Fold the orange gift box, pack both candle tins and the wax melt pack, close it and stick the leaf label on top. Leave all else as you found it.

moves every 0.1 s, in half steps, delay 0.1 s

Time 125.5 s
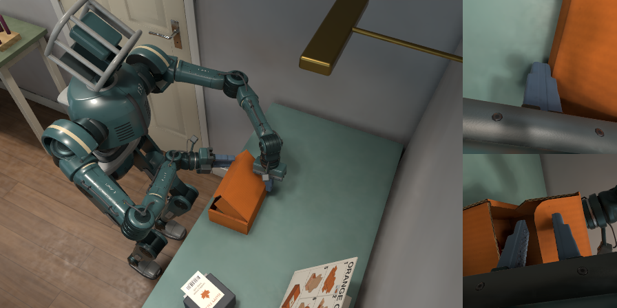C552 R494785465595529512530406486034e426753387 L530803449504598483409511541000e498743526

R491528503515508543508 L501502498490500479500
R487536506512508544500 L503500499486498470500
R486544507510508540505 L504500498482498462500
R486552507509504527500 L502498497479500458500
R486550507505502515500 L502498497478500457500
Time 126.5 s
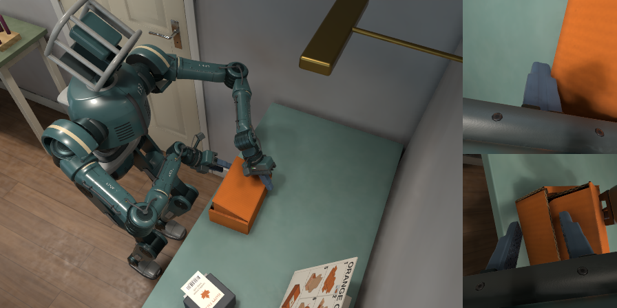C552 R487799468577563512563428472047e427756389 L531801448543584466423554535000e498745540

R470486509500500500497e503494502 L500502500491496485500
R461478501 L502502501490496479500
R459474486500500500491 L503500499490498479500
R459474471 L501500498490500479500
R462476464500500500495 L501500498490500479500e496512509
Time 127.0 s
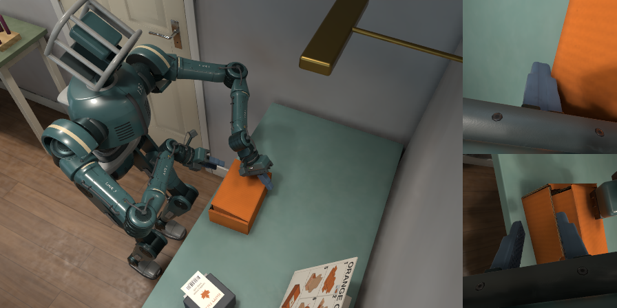C552 R478794467577563512563428472039e425754385 L532800448555574462431566530000e497748543

R467482451 L501500498490500482500
R472490439 L500500500490500482500
R471496427e434474436 L500500500490500479500
R470498421e423468434 L498500499490500482500
R479500448e446480458 L498502499493500488500
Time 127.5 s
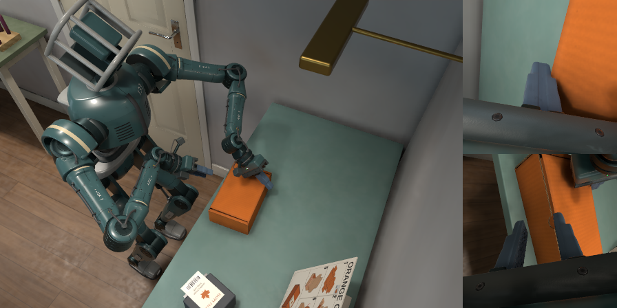C552 R469791451577563512563428472034e409748370 L532799448567560456445580524000e496751545

R492502483e480496487
R501500498e497502498
hold
L500504500
L500504500498498499500
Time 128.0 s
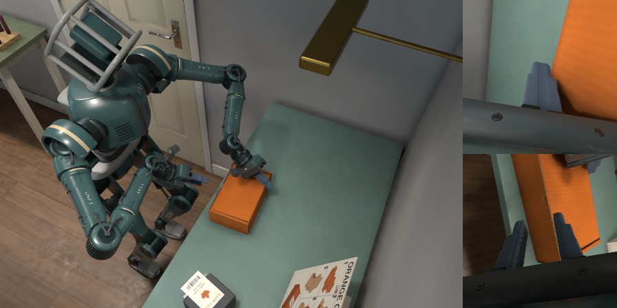C552 R467791447577563512563428471034e406747368 L532799448568557455447582523000e496752545

hold
hold
R498524458490508486500 L504478498
R495546416480514473500 L508452495497496501500
R487542399477514466500e411530472 L502448494495488508500
R484522399478508460500e402512471 L487466494491480518500
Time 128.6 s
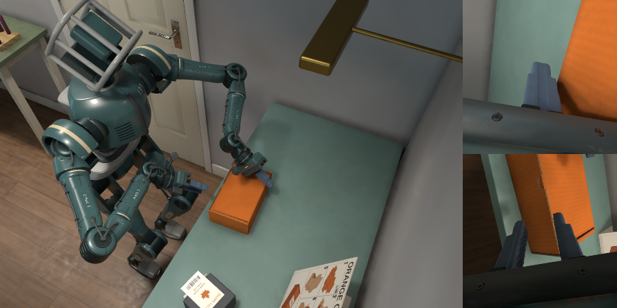C552 R467797435585553501551418475034e394753364 L532792448569558456445581521000e497749544

R480500402479500455500e389494469 L474480493485470526500
R475484401479494455500e381480474 L465492492483464534500
R471478401479494458500e389474484 L460498491482462536500
R469482400482498462500e408472491 L460500491482460536510
R469488397487506472500 L460498491482460536507
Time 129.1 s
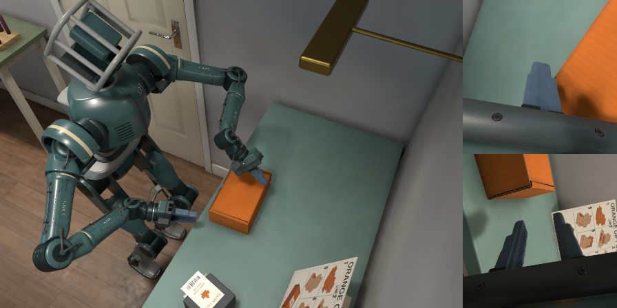C552 R460795408599515495515401492034e365748359 L524789445562571467423563490000e497751536

R468494394491516485497 L460498491482460536500e498508470
R468500391495524492497 L458498492482462536500
R467504389498528496500 L459496490482462536504
R467508389500530500500 L457496489483462537500
R474512393499530502500 L457496489483462537500
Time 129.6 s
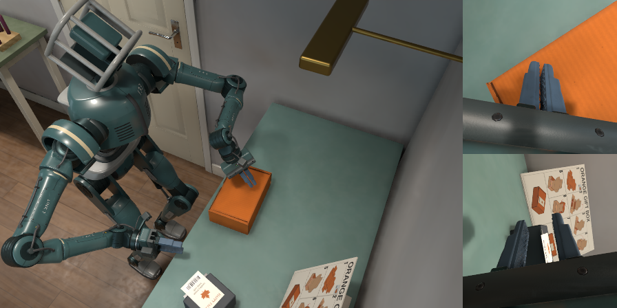C552 R451794379597504477503400497031e350742360 L512788443546585474418530451006e495755529

R505520411500522500500 L457496489482460536500
R535528437500512500497e540512493 L458498487481460538503
R533520467500506500500 L458496487481462538500
L458496487482462536500
L459500490484466532500
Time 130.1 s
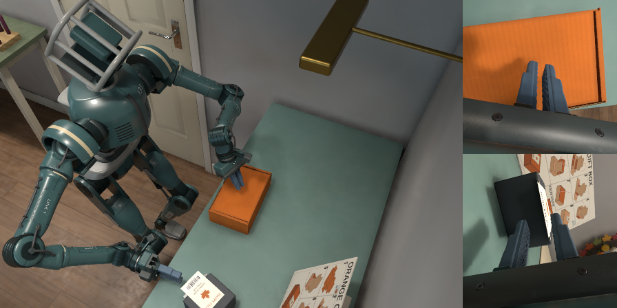C552 R454799362593504463503400497028e355743359 L499787439523593471441489420008e492762525

L462510492485472526503
L471530498492482516500
L480544501e489522514
L489540502499498502500e493514515
L496528502
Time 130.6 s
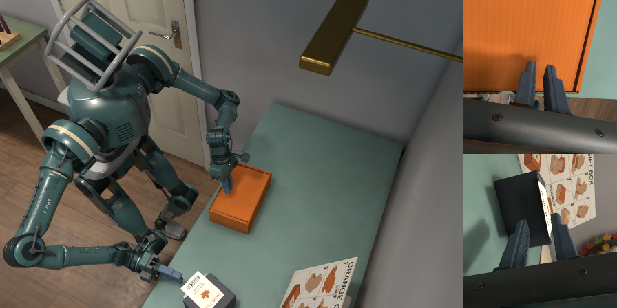C552 R453799362593504463503400497028e355743359 L492794439515593467456477413011e489768526

L500524500
L501522498
hold
L500508500
hold
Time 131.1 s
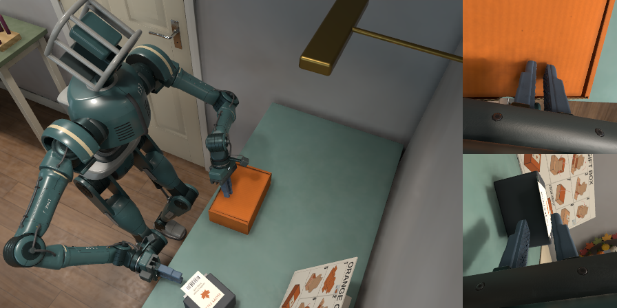C552 R453799362593504463503400497028e355743359 L492798439515593467456477413011e488769527

hold
R523496491 L512472496
R542492482500500500497 L528440490
R548492481 L554432475
R539498484500500500496 L573444468
R523500491 L582448465501500498500
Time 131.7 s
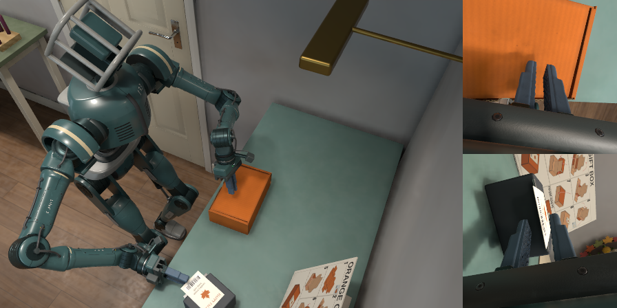C552 R462798358593504463503400497022e360744359 L503785434515593467456476413011e491762521

R509500497 L578454467
L549470479
hold
hold
R497500501500500500478
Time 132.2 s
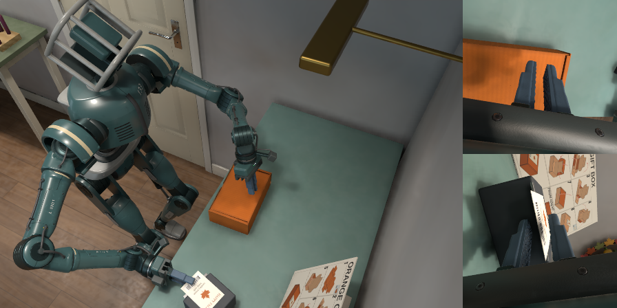C552 R464798358593504463503400497022e361745358 L514779430515593467456477413011e492755515

hold
hold
hold
hold
hold
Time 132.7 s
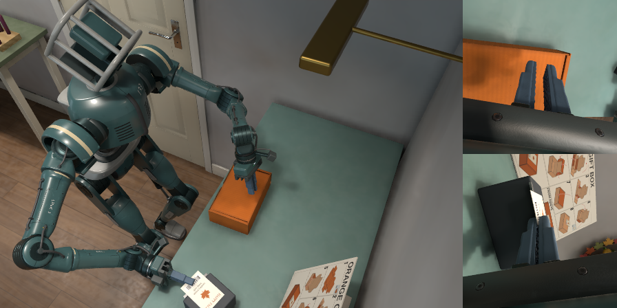C552 R463798358593504463503400497000e361744358 L514779430515593467456477413011e492755515

hold
hold
R501502498501500503500
R503496499504500505500
R504488498506500509500
R510478495508500510500
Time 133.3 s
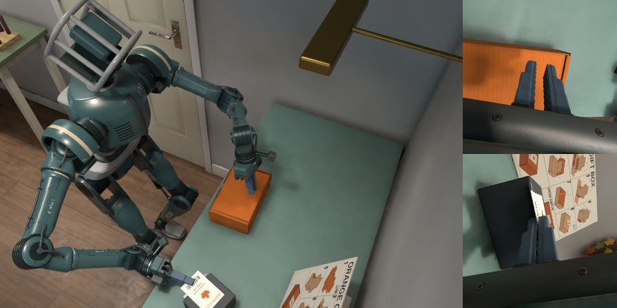C552 R463797358593508463506400494000e359743358 L514779430515593467456477413011e492755515

R516472494510500511500
R519468493510500511500
R523460491510500511500
R520464491510500514500
R520456494510500511500
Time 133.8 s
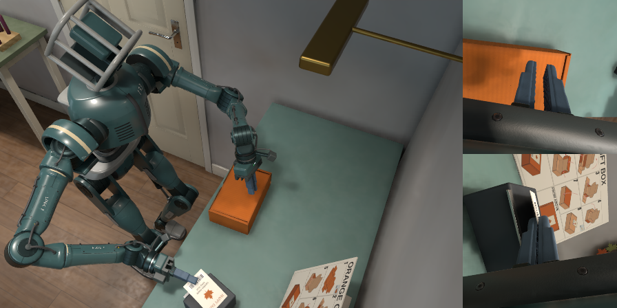C552 R467790356591521464516402485000e356737358 L514779430515593467456477413011e492755515

R515448495
R508442503501498498500
R504444534495490490500
R507452566489480484500
R513466591491476485500e511500498
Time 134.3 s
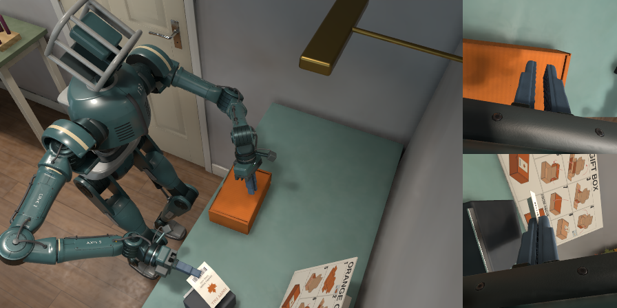C552 R470776360593520469516402486000e353734358 L514779430515593467456477413011e492755515

R516474605495476492500
R517482611501480503500
R516490608506486513500
R517498606506492516500
R520506606504494512500e586498496
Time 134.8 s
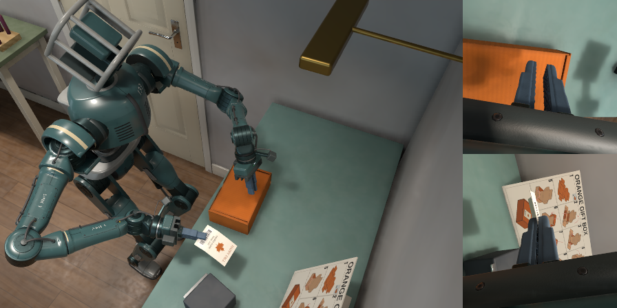C552 R475771391597522486521403488000e365734357 L514779430516593467456477413011e492755515

R524516603501494506500
R526524600498494499500
R529530599497494493500
R530530598498494489500e605550536
R530530598496496488500e601554546
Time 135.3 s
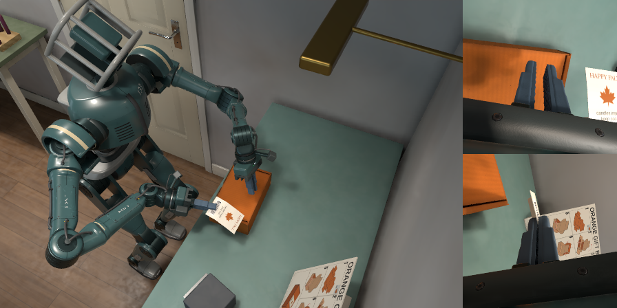C552 R482776416597522491521403491000e393743361 L514779430516593467456477413011e492755515

R529530599495496490500e592556552
R529530599495494490500e583558563
R526528593497494491500e571550564
R515518557499498494500
hold
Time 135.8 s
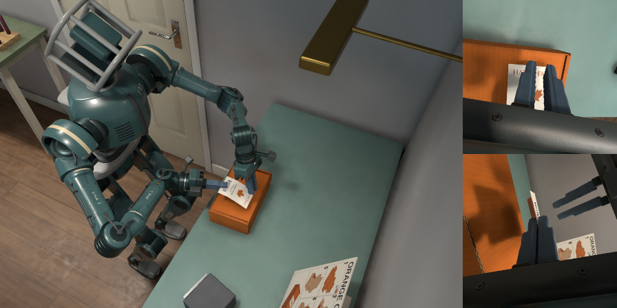C552 R490784441599512495512401495000e413756376 L514779430515593467456477413011e492755515

hold
R499500497500498500500
R500500500
hold
R500502500 L500502500
